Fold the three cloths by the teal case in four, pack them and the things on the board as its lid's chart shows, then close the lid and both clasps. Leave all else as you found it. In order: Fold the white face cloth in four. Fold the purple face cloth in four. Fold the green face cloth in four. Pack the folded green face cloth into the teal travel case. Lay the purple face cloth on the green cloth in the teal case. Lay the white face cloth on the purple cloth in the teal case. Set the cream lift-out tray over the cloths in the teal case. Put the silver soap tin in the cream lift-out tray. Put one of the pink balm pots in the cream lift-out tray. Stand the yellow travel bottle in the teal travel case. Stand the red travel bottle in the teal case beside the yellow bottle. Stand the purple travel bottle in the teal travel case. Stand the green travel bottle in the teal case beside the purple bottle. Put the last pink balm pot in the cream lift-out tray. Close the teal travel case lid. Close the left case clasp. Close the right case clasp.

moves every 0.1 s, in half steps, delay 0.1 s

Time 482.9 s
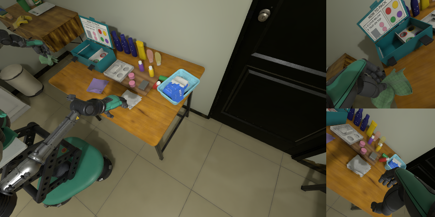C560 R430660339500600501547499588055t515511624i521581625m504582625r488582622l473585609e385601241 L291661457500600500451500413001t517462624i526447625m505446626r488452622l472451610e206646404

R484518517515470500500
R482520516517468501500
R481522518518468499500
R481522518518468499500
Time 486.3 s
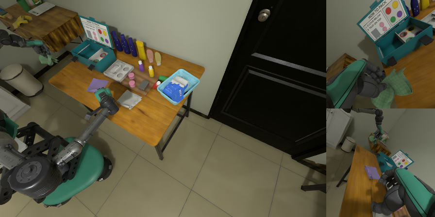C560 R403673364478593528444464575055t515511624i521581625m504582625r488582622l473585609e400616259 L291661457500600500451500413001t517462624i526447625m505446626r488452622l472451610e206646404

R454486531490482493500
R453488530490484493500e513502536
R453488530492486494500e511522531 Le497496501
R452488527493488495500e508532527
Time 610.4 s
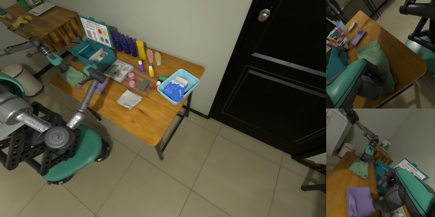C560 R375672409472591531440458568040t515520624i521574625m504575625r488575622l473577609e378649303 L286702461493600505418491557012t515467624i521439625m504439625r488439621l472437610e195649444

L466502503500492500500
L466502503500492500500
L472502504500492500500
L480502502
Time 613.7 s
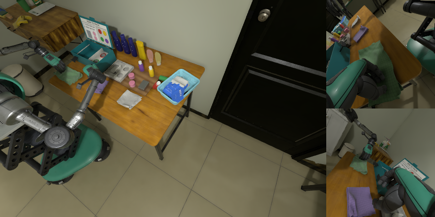C560 R375672409472591531440458568040t515520624i521574625m504575625r488575622l473577609e378649302 L284702461492600505414491551012t515467624i521440625m504440625r488439621l472437610e191648442

L484502506i499498501
L483502508m500500501
L483502508
L482502507499502502500i500500501m500501500
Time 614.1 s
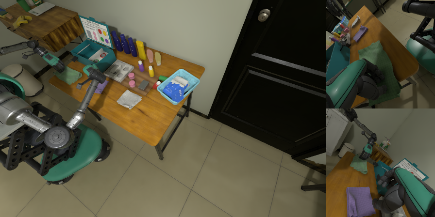C560 R375672409472591531440458568040t515520624i521574625m504575625r488575622l473577609e378649302 L282702462493600505414491551013t515467624i520438625m504439625r488439621l472437610e189647442

L484502506
Li501501500
hold
L499504502500500500500
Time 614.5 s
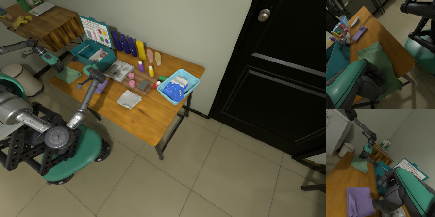C560 R375672409472591531440458568040t515520624i521574625m504575625r488575622l473577609e378649302 L279702463492600504415491551013t515467624i520439626m504440626r488439621l472437610e188646442

hold
hold
L497490501498500495500t500501500i500499500m500498500r500499500l500499500
L495478502496500490500t500506500i500493500m500492500r500494500l500493500
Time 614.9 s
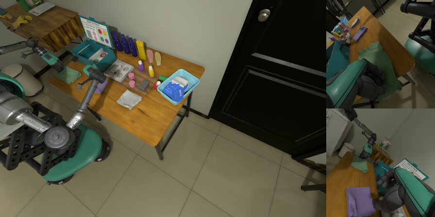C560 R375672409472591531440458568040t515520624i521574625m504575625r488575622l473577609e378649302 L279702463493600504415492551012t515467624i521440626m504440625r488439621l472437610e188646442

L491464505490500483500t500512500i500487500m500487500r500490500l501491500
L487460505487500479500t500512500i500488500m500488500r500490500l501490500
L484472506486498477500r500492500l500491500
L482486507486498477500
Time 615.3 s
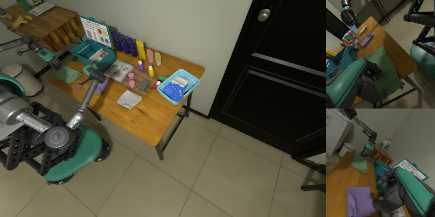C560 R375672409472591531440458568040t515520624i521574625m504575625r488575622l473577609e378649303 L277695464505600497414506551036t514478624i521427626m504427625r488429622l473427610e184644440

L478494510485498474500
L475496513485498474500
L472498514486498477500
L470498515486498477500
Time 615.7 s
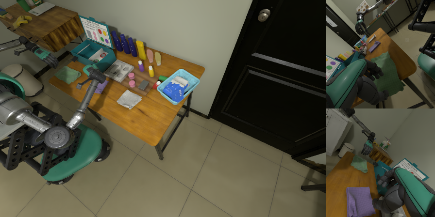C560 R375672409472591531440458568040t515520624i521574625m504575625r488575622l473577609e378649302 L274693466524596487417527548040t514480624i521426626m504426625r487425622l472423610e179643436

L470500515487498475500
L470502515487498475500
L472502514486500477500
L473502512486500477500
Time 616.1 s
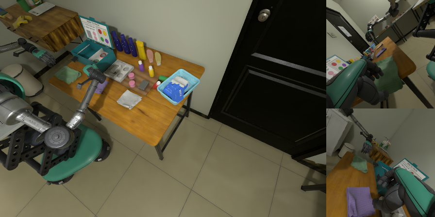C560 R375672409472591531440458568040t515520624i521574625m504575625r488575622l473577609e378649302 L267693469542588477424548543040t514480624i521426626m504426625r487425622l472423610e177645433

L476504511486498477500
L479506508486496477500
L482508507487496475500
L483512508489496476500
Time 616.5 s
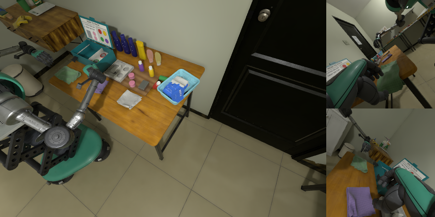C560 R375672409472591531440458568040t515520624i521574625m504575625r488575622l473577609e378649302 L263693471558576470433565536040t514480624i521426626m504426625r487425622l472423610e178649431

L483516508489496476500
L484520506489496476500e525542491
L487524505487496475500e533550488
L487528505486496477500e541552489
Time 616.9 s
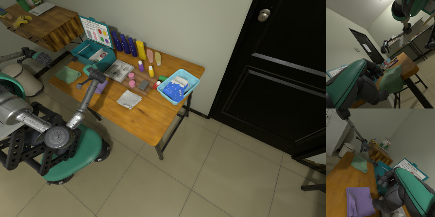C560 R375672409472591531440458568040t515520624i521574625m504575625r488575622l473577609e378649302 L261696472570563467443577529040t514480624i521426626m504426625r487425622l472423610e181655429

L486528507488496477500
L489528506488496477500
L491524505491496481500
L496518500493498486500
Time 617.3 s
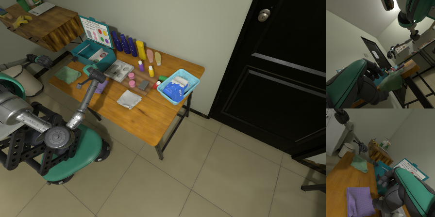C560 R375672409472591531440458568040t515520624i521574625m504575625r488575622l473577609e378649302 L258702474581546464458589519040t514480624i521426626m504426625r487425622l472423610e192665428

L497508501497498492500
L500504500499500497500
L500500500
hold
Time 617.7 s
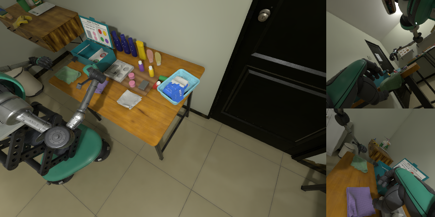C560 R375672409472591531440458568040t515520624i521574625m504575625r488575622l473577609e378649302 L258703474583542463461591517040t514480624i521426626m504426625r487425622l472423610e194666429

Lt501502500i500498500m500498500r500498500l500499500
L501502498499498497500t501508500i500493500m500493500r500492500l500493500
L505504498498498495500t500513500i500487500m500488500r500487500l500488499
L508508497497496492500t500515500i500485500m500486500r500485500l501489499
L510508496496496490500m500490500r500490500
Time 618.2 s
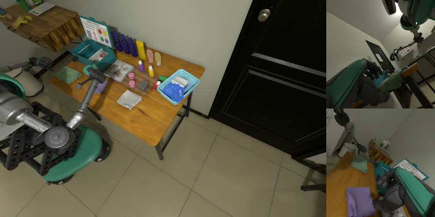C560 R375672409472591531440458568040t515520624i521574625m504575625r488575622l473577609e378649303 L258704474584541464463591516053t515487624i521419626m504419625r487418622l472416610e195667429

L510510496496496490500
L512510497496496490500l500497499
L510510496496494490500
L511510494495494487500e529518493
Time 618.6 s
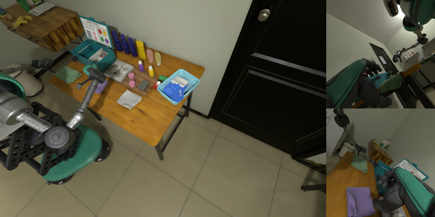C560 R375672409472591531440458568040t515520624i521574625m504575625r488575622l473577609e378649303 L261705473588533465469594513074t515497624i521409626m504409625r487408622l473409609e199669428

L511510494495496487500
L512510497496496490500
L508508497497496492500
L505506498499498493500
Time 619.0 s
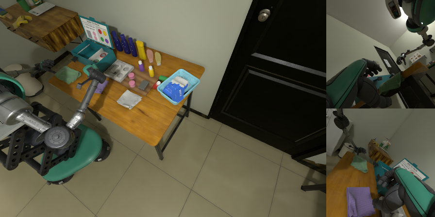C560 R375672409472591531440458568040t515520624i521574625m504575625r488575622l473577609e378649302 L263707472591524468477597508074t515498624i521409626m504409625r487408622l473407608e205672428

L503504497
hold
hold
hold
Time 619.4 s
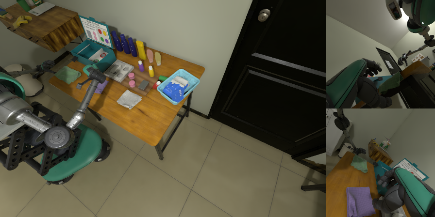C560 R375672409472591531440458568040t515520624i521574625m504575625r488575622l473577609e378649302 L264708472592521468480598507074t515498624i521409626m504409625r487408622l473407608e207672428

L504500500
L510500496
L518498493498500499500
L524498490
L525498491
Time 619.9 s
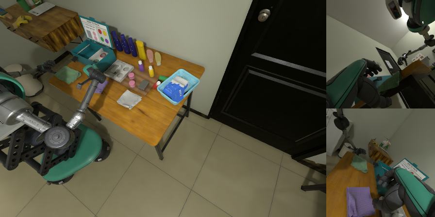C560 R375672409472591531440458568040t515520624i521574625m504575625r488575622l473577609e378649302 L266708471592521468480598507074t515498624i521409626m504409625r487408622l473407608e207673427

L525498491
L524500489
L524500489e504514480
L527498488e506514481
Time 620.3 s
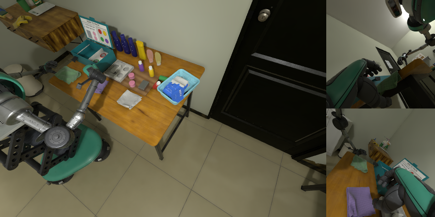C560 R375672409472591531440458568040t515520624i521574625m504575625r488575622l473577609e378649303 L272708469592521468480598506074t515498624i521409626m504409625r487408622l473407608e207675425

L529498488
L526496489
L524494490
L514488493
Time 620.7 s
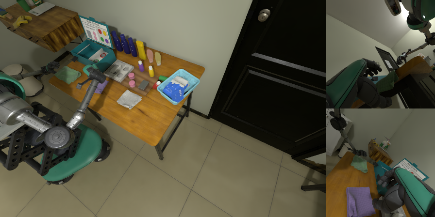C560 R375672409472591531440458568040t515520624i521574625m504575625r488575622l473577609e378650302 L277708467592521468480598506074t515498624i521408626m504409625r487408622l473407608e209677422

L506482496
L497476501
L495472502
L491472505
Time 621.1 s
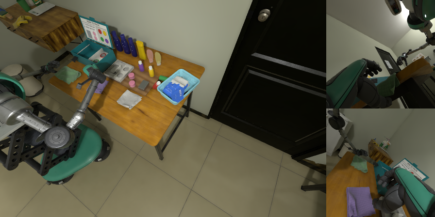C560 R375672409472591531440458568040t515520624i521574625m504575625r488575622l473577609e378650303 L279703466592521468480598506074t515498624i521408626m504409625r487408622l473407608e206677419

L491476507
L491480505e493502491
L496484500e498504488
Le501504492
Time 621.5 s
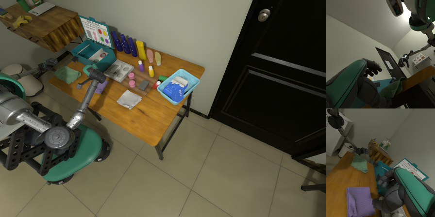C560 R375672409472591531440458568040t515520624i521574625m504575625r488575622l473577609e378650303 L277699467592521468480598506074t515498624i521408626m504409625r487408622l473407608e204678417

L500496500
hold
hold
hold
hold
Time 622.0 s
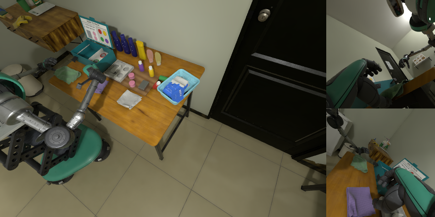C560 R375672409472591531440458568040t515520624i521574625m504575625r488575622l473577609e378650302 L277698467593521468480598506074t515498624i521408626m504409625r487408622l473407608e204678417

L500502500t500496500i500503500m500504500r500504500l500503501
Lt500495500i500504500m500505500r500505500l500504501
L498502499t500495500m500505500r500505500
L498502499t500495500i500504500m500505500r500505500l500506501
L497504501t500495500i500504500m500505500r500505500l500506500
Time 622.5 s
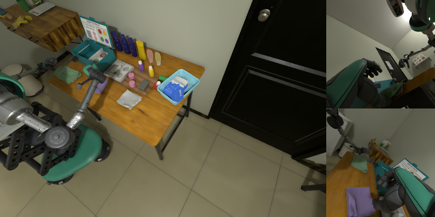C560 R375672409472591531440458568040t515520624i521574625m504575625r488575622l473577609e378650302 L277699467592521468480598506064t515492624i521413626m504415626r487414622l473412609e204678417

L499504502t500496500i500504500m500505500r500505500l500506500
Lt500496500i500504500m500505500r500505500l500504500
L500502500t500496500i500504500m500505500r500505500l500505500
L500502500t500496500i500505500m500505500r500505500l500505500
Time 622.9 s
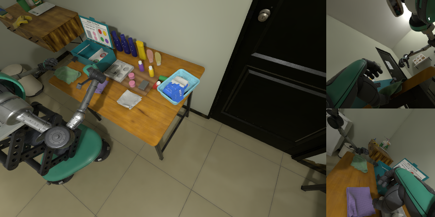C560 R375672409472591531440458568040t515520624i521574625m504575625r488575622l473577609e378650302 L277699467592521468480598506054t515488624i521417626m504420626r488420622l473418609e204678418

L500502500t500496500i500505500m500506500r500505500l500505500
L498502499t500496500i500505500m500505500r500505500l500505500
L498504499t500496500i500505500m500506500r500505500l500505500
Lt500496500i500506500m500506500r500505500l500505500
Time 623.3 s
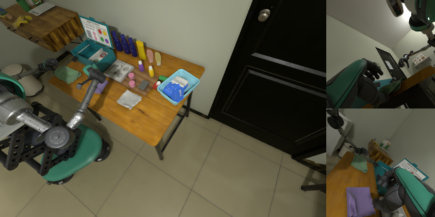C560 R375672409472591531440458568040t515520624i521574625m504575625r488575622l473577609e378650302 L277700467592521468480598506043t515483624i521423626m504427626r488426622l473425609e205678418

L500502500t500496500i500506500m500506500r500505500l500505500
L499502502t500496500i500506500m500506500r500505500l500505500
L499504502t500495500i500506500m500506500r500505500l500505500
Lt500495500i500506500m500506500r500505500l500505500
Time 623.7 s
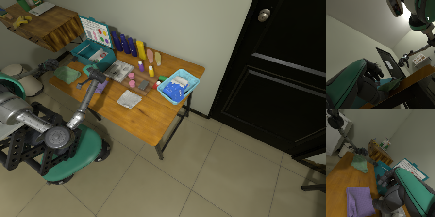C560 R375672409472591531440458568040t515520624i521574625m504575625r488575622l473577609e378650302 L277701467593521468480598506031t515479624i521431626m504435626r488432622l473432609e205678418

L498504499t500495500i500506500m500506500r500505500l500505500
Lt500495500i500506500m500506500r500505500l500505500
L498502499t500495500i500506500m500506500r500505500l500505500
L500502500t500495500i500506500m500506500r500505500l500505500
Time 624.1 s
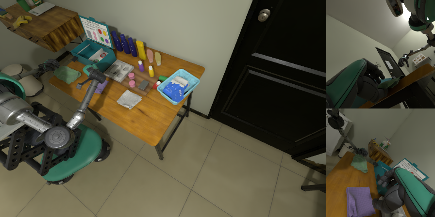C560 R375672409472591531440458568040t515520624i521574625m504575625r488575622l473577609e378650302 L276701467593521468480598506017t515473625i521438626m504442626r488438622l472438609e206678419

L500504500t500495500i500507500m500506500r500505500l500505500
Lt500495500i500507500m500506500r500505500l500505500
L498502499t500495500i500507499m500506499r500506500l500505500
L498502499t500494500i500507499r500506500l500505500
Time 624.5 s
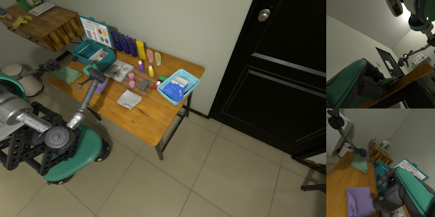C560 R375672409472591531440458568040t515520624i521574625m504575625r488575622l473577609e378650302 L276702467593521468480598506004t516467625i521446626m504450626r488445622l472444609e206678419

L497504501t499494500i500506499m500503500r500506500l500505500
Lt499493500m500502500r500505500l500505500
L500500500t500492499
Lt501488497i499506498m500505498
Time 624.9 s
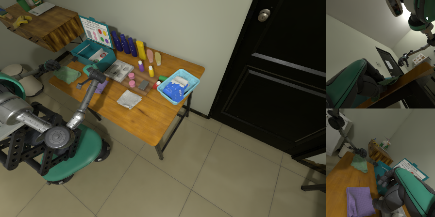C560 R375672409472591531440458568040t515520624i521574625m504575625r488575622l473577609e378650302 L276703467593521468480598506000t515465626i522451625m504451627r487452622l472450609e206678419

Lt502474490i498513494m501508495
Lt504463482i497519491m502512493
Lt505461480i497522489m502512493
hold
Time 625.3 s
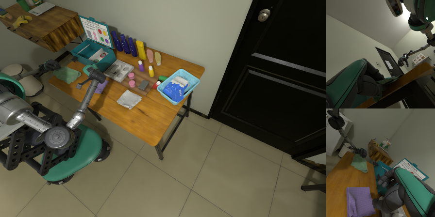C560 R375672409472591531440458568040t515520624i521574625m504575625r488575622l473577609e378650302 L276703467593521468480598506000t516462625i522449626m503454625r487453622l472452609e206678419

hold
hold
L500492500502498505500
L502482501504498510500
L503472499506498518500
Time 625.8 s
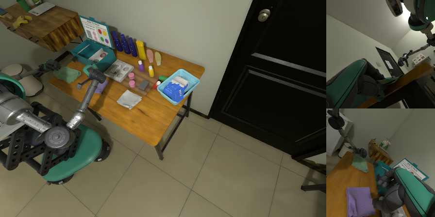C560 R375672409472591531440458568040t515520624i521574625m504575625r488575622l473577609e378650302 L276702467592522469479598507000t516462625i522449626m503454625r487453622l472452609e205678419

L505464498508498523500
L506458496509498525500
L508456497510498524500
L508454497510498524500e452474499
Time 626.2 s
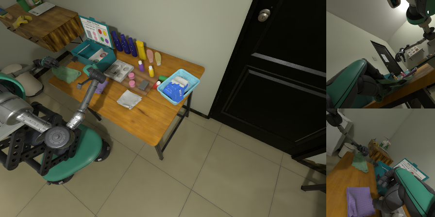C560 R375672409472591531440458568040t515520624i521574625m504575625r488575622l473577609e378650303 L277696467588537471464593511000t516462625i522449626m503454625r487453622l472452609e196676415

L510454498508498523500e455470505
L513452495507498525500
L516452494507496525500
L519450495507494525500
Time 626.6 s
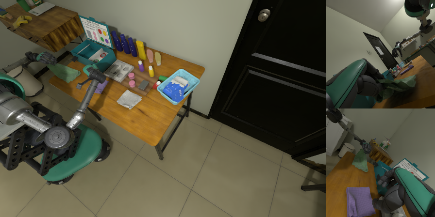C560 R375672409472591531440458568040t515520624i521574625m504575625r488575622l473577609e378649303 L279686466579556476446583517000t516462625i522449626m503454625r487453622l472452609e185668416

L522450494507494525500
L527446492507496525500
L527446492508496523500
L529446493508496523500e480452537
